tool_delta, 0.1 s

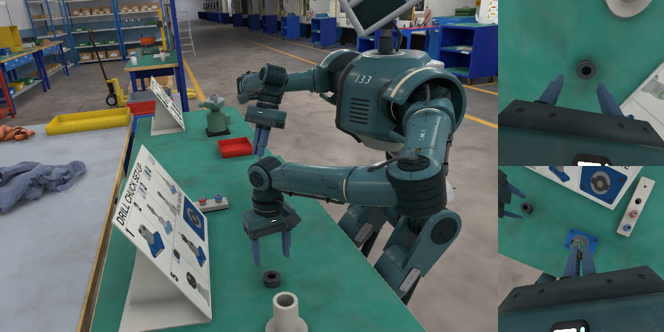R 0 383 1015, -26 93 -25, -72 -1 70, 7. L 14 541 745, 1 100 0, -94 1 -35, 63. Base. Camera 1406, -3 39 92, 100 7 0

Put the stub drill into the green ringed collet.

R492486496501500499494 L500500500 B500500500
